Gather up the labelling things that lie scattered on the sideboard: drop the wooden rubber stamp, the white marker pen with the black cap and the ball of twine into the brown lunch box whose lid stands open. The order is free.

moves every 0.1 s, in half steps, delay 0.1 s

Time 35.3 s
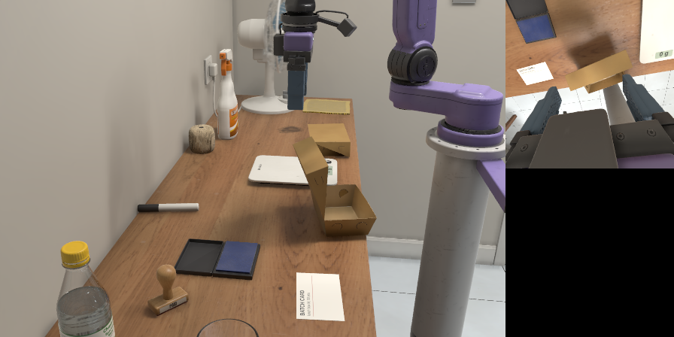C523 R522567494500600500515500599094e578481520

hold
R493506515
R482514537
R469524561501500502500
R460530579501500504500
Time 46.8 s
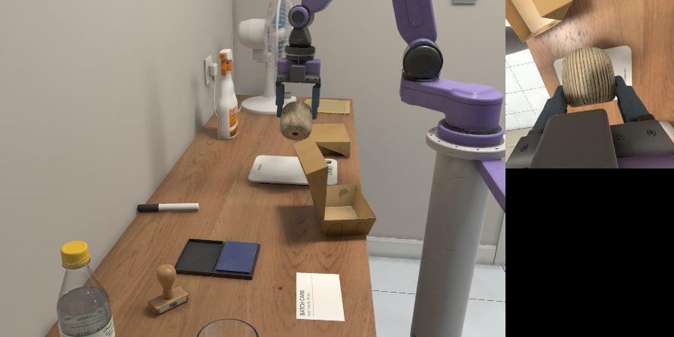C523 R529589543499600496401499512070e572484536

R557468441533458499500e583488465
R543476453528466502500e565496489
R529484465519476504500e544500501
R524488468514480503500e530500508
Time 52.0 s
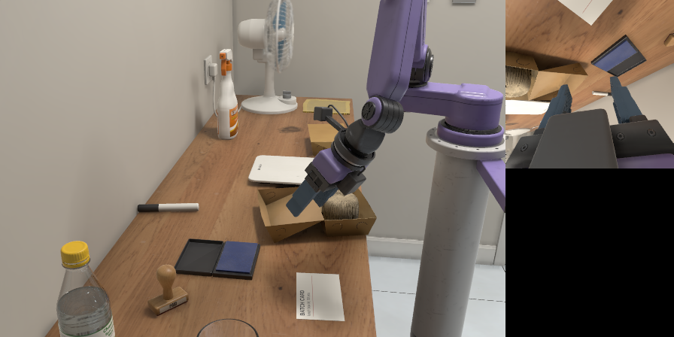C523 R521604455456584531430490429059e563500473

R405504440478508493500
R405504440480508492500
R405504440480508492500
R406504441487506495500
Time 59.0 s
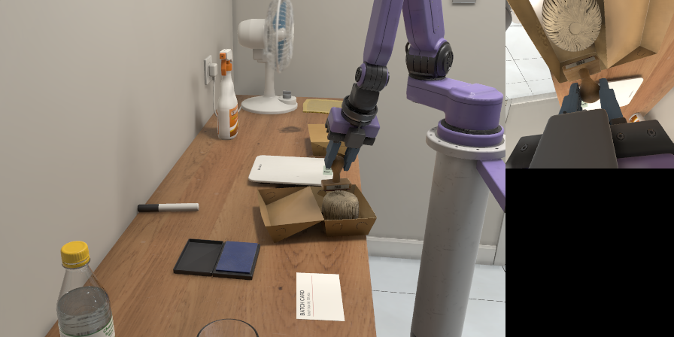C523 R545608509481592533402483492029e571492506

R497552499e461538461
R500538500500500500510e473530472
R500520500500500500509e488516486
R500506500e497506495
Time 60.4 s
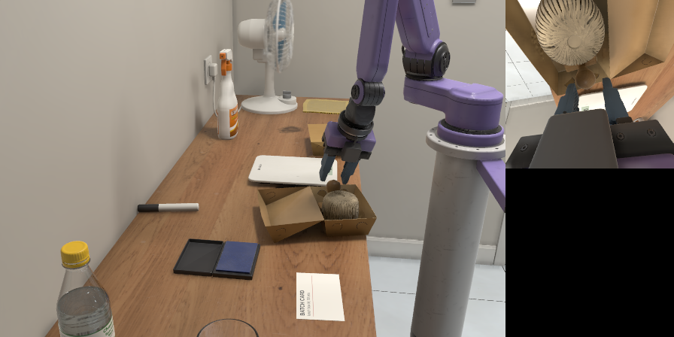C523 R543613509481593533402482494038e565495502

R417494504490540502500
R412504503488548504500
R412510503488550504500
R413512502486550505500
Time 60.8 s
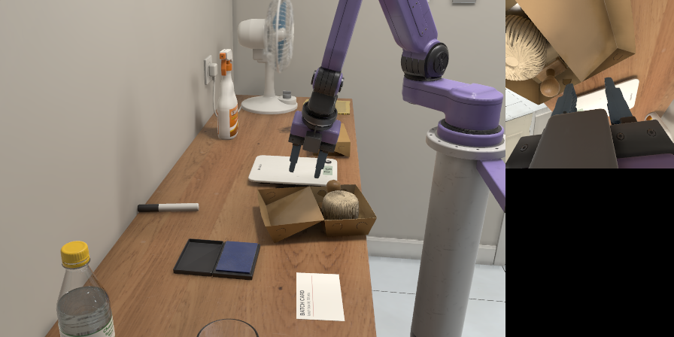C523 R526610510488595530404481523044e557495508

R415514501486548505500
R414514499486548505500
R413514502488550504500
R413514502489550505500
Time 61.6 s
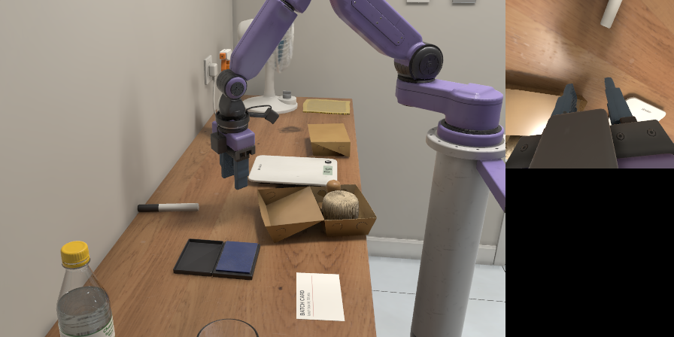C523 R488616510501599514449488585044e532510513

R413516502486550505500
R410516500489546505500
R408518501491540504500
R422520500492526503500
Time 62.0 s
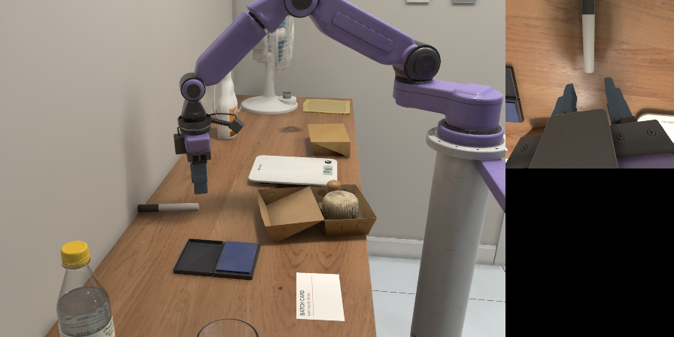C523 R469620510501600504484496599044e522523516

R445518502495512503500
R471510501499504503500
R490504500
R497500499
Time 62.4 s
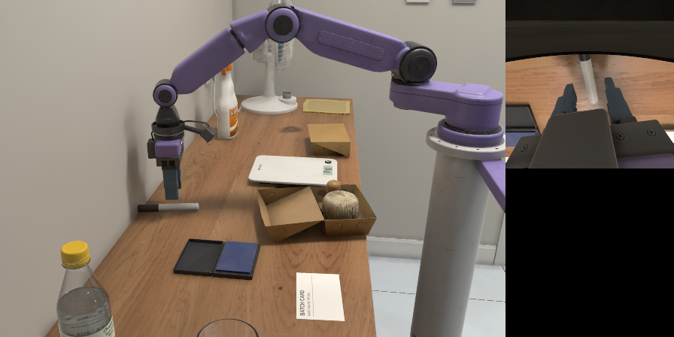C523 R456624511500600500497500600044e515533516

hold
hold
hold
R504522499
R508542497498502501500
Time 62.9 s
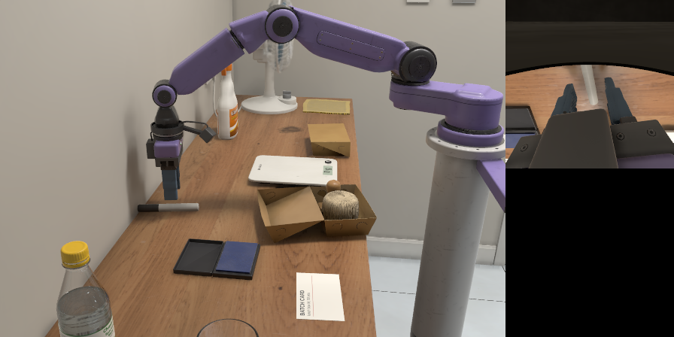C523 R456624511500600500497500600044e515533516

R508546497
R503538501500500500460
R500524500500500500460
R500508500500500500460
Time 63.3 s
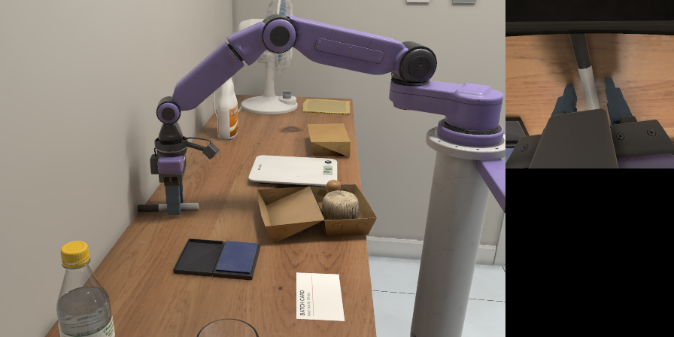C523 R457633510500600500497500600044e513538516

hold
R500500500500500500460
R500500500500500500483
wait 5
R518480497500498500500
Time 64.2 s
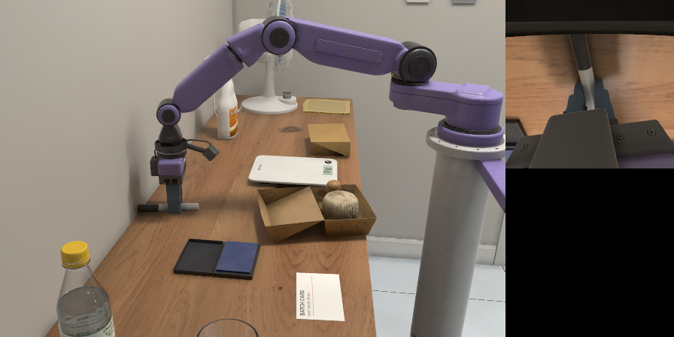C523 R457634510500600500497500600017e513539516

R538458495500494500500
R564452494500482500500
R589458494500468500500e556424507
R599466492500454500500
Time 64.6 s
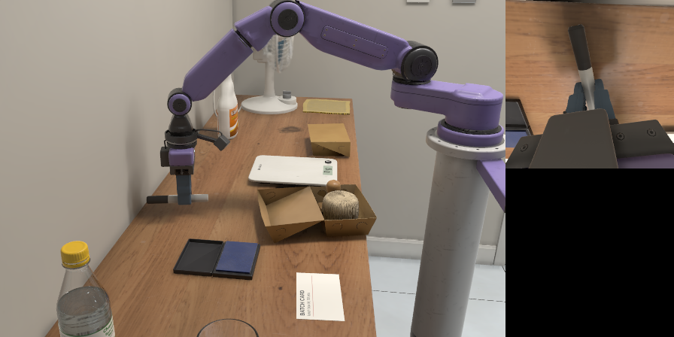C523 R465627510499600500491500600017e518528516

R602472493501448497500
R602476493501446497500
R602478493499444498500
R602480493499444498500
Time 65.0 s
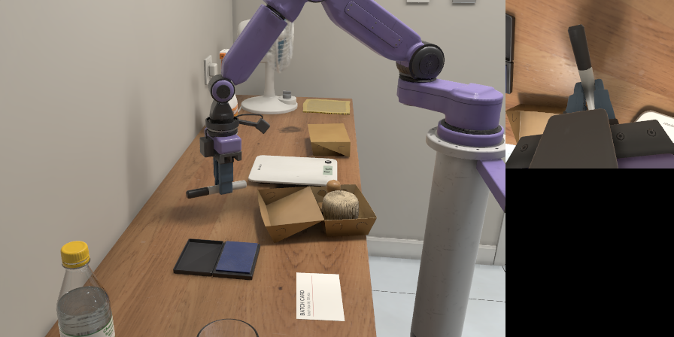C523 R487620508499600500455500589017e532513517

R602480493502444499500
R602480493502446499500
R602480493499446498500
R602480493499444498500
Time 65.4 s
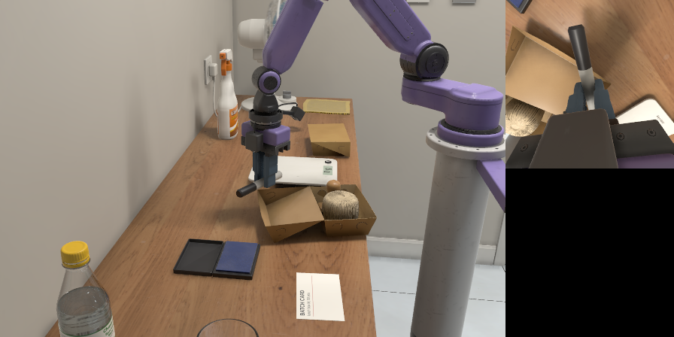C523 R510615506499600500422499563017e545501517

R600480494501446497500e566466500
R602482493502446499500
R602484493500446500500
R605488493499450498500
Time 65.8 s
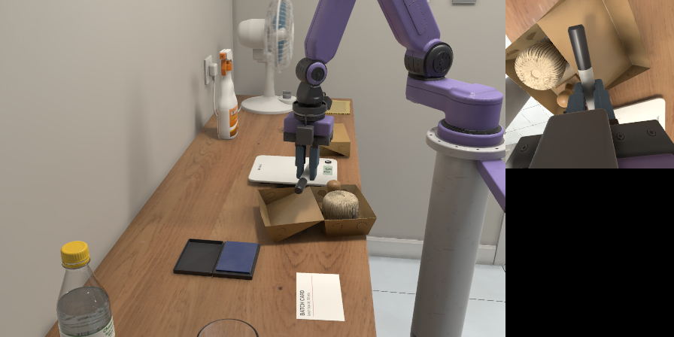C523 R532611504499600500403499526017e559493517

R602496493501456497500
R579512494501470497500
R553524495499486498500
R528518498
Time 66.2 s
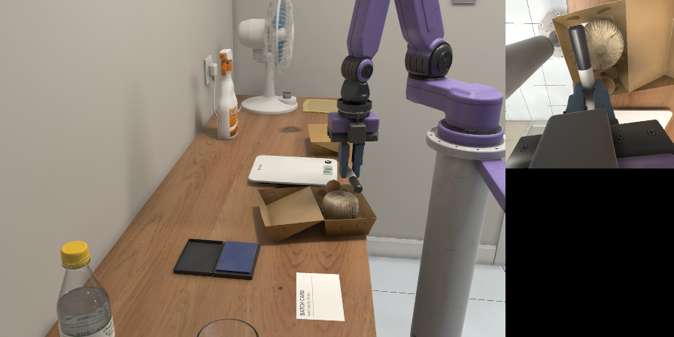C523 R553611503500600500400500493017e569489514

R509506499500500500500
hold
hold
R503518501
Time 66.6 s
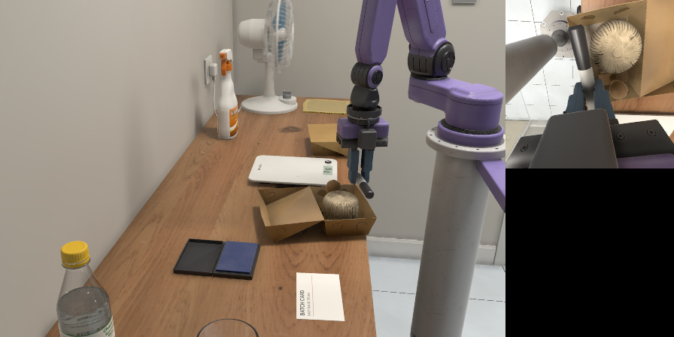C523 R557613503500600500400500492017e569490513

R507536503e478528479
R507538503
R503532501500500500510
R500520500500500500508
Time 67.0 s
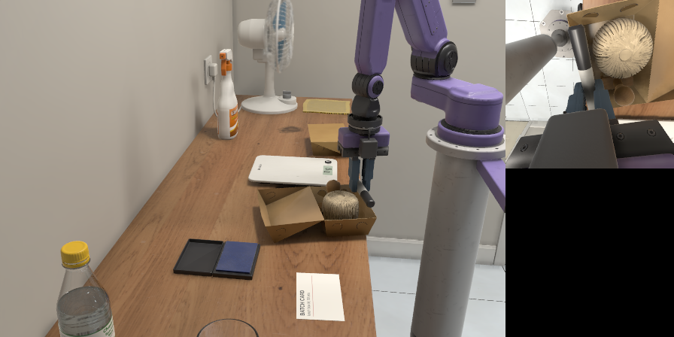C523 R558619503500600500400500492017e565495509

R500508500
hold
hold
hold
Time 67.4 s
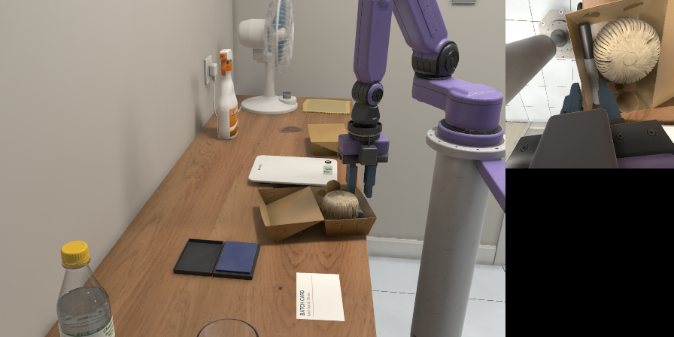C523 R558622503500600500400500492027e564497507

hold
hold
R500472500
R497444499499498498500
R491444494497490495500
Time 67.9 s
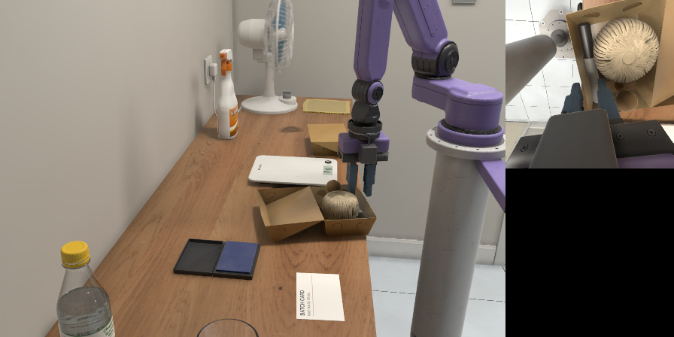C523 R558619503500600500400500492025e565495509

R483454485492480489500
R478460479490474485500
R472472473486466480500e478498510
R465488471483456475500e451512495
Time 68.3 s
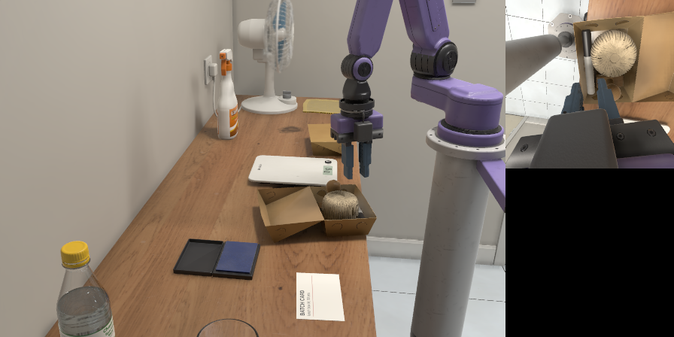C523 R554608500507600495402506479025e572489517

R461496469482452474500e436524486
R461502469480452475500
R461506469481452477500
R462508470483454475500
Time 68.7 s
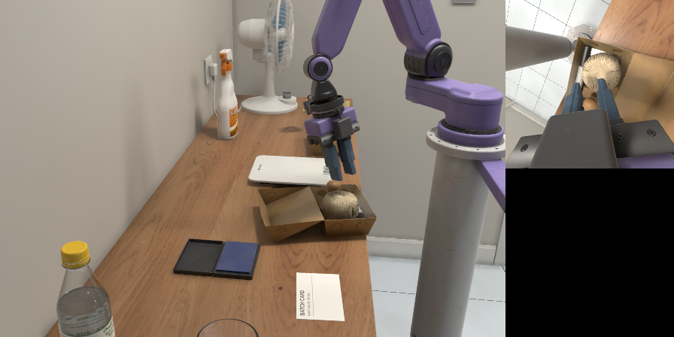C523 R546607493529595488418519446025e559494515

R462510470482454474500
R463510472480454475500
R463510475481454477500
R463512475481452477500
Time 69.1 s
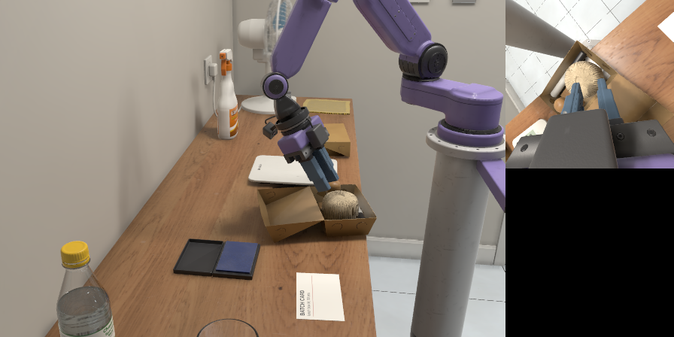C523 R538608487551585490446522419025e543504508

R460512474482452474500
R460512474482454474500
R460512474481454477500
R458514475482456478500
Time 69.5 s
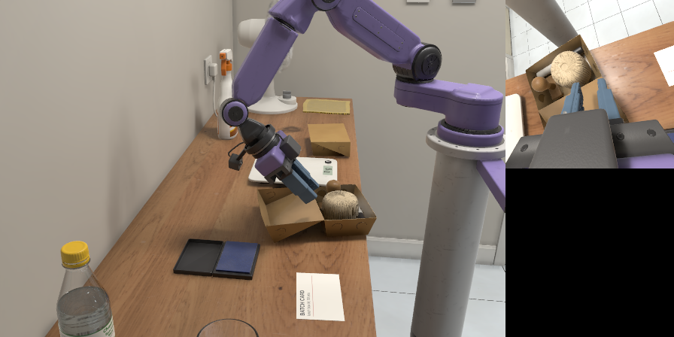C523 R529611481569573500483516403025e530518500

R458520475487466482500
R461522476491478487500
R475514485495488493500
hold
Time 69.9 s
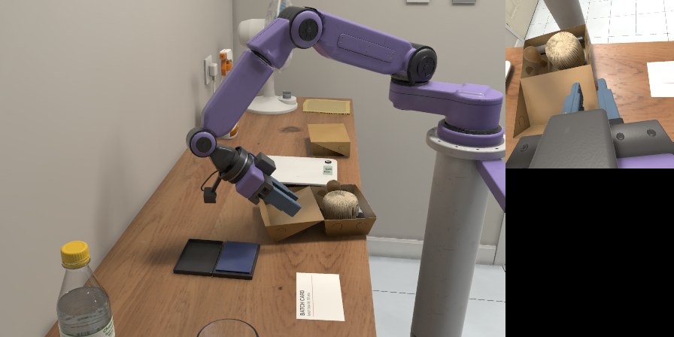C523 R520615476577563513511506401025e521533490

hold
hold
R499526498
R501548497498502501500
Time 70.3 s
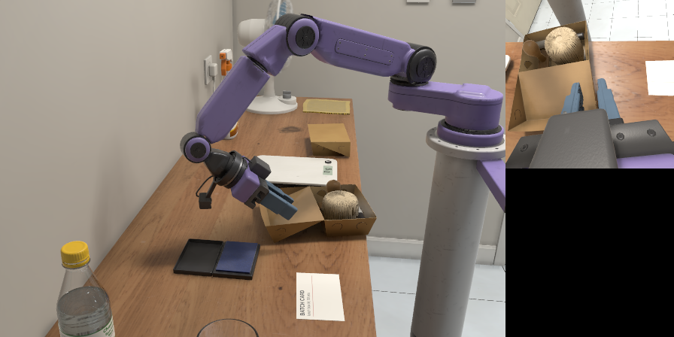C523 R519616475577562514513506401025e520535490

R502548499
R500538500499502503497
R500522500501500502496
R500508500
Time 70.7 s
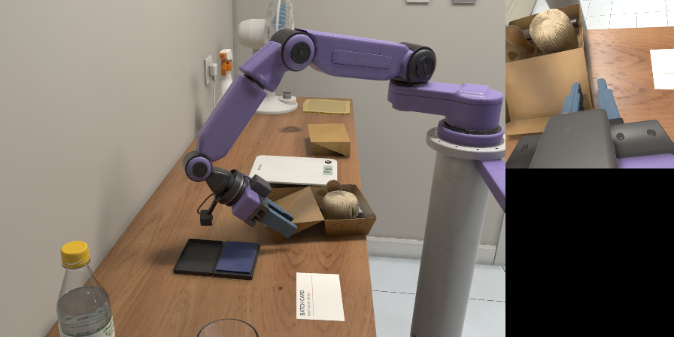C523 R519626475577563512512505401022e518541489

R500502500500500500497
hold
R499500498500500500497
hold
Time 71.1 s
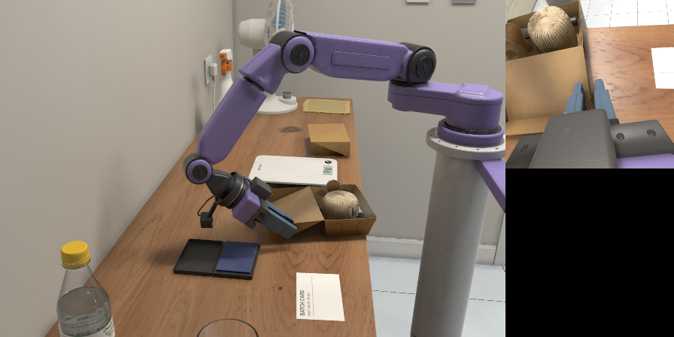C523 R519626475577563513512506401014e518542488

R500500500500500500497
hold
R500500500500500500497
hold
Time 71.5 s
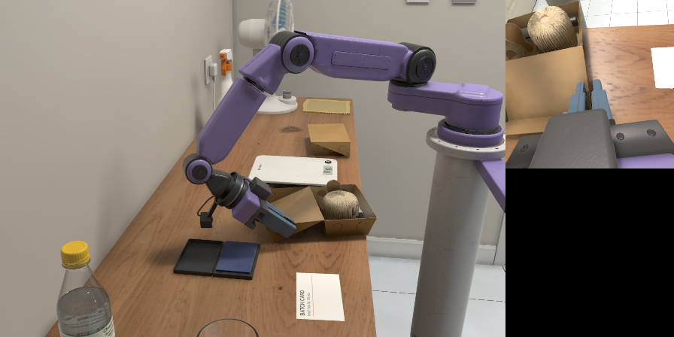C523 R519626475577563513512506401007e518542488

R500500500500500500497
hold
hold
R498496501498500504500
R498494501498500508500
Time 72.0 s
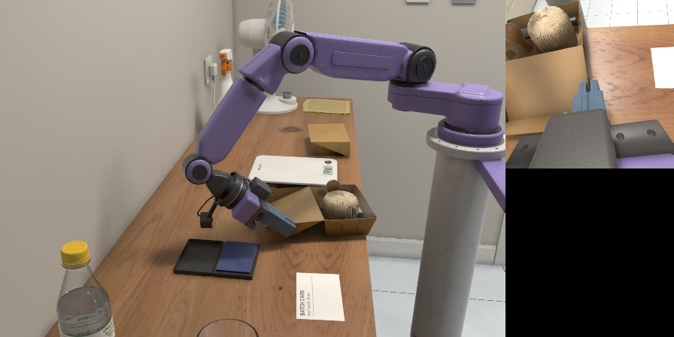C523 R519626475577563513512506401004e518542488

R500490500500500517509
R499486498500500524500
R497482499498500528500e537446515
R498480501497500531500
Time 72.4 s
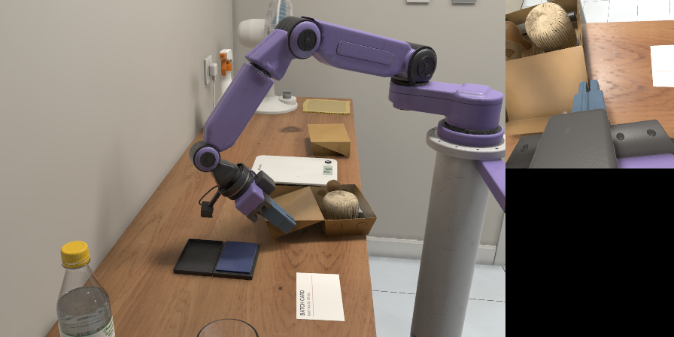C523 R519624475568572512511506401004e522534489

R500480500497500531500
R502480499497500531500
R503480501497500531500
R504480502497500531500
